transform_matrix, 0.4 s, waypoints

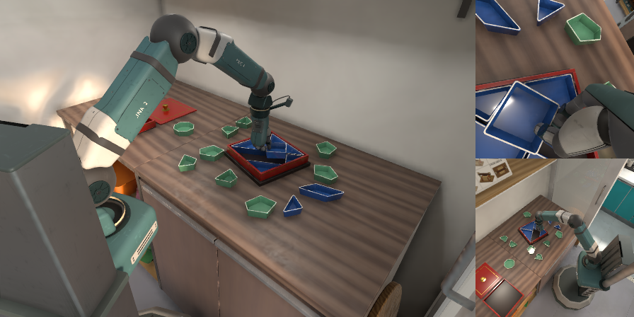R 581 -283 80, 58 -8 -81, -80 12 -58, 0, tips 34 49 120, 21 50 123, 5 40 64. Base. Camera -333 -409 640, 81 20 -56, 25 -97 1
matrix: -0.144 -0.803 0.579 0.581 -0.990 0.121 -0.078 -0.283 -0.008 -0.584 -0.812 0.080; gripper: 0.000; thumb: 0.034 0.049 0.120; index: 0.021 0.050 0.123; middle: 0.005 0.040 0.064
base: 0.000 0.000 0.000

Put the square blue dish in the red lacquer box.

matrix: -0.208 -0.798 0.565 0.584 -0.978 0.175 -0.112 -0.282 -0.010 -0.576 -0.817 0.058; thumb: 0.029 0.055 0.118; index: 0.021 0.047 0.122; middle: 0.005 0.040 0.063
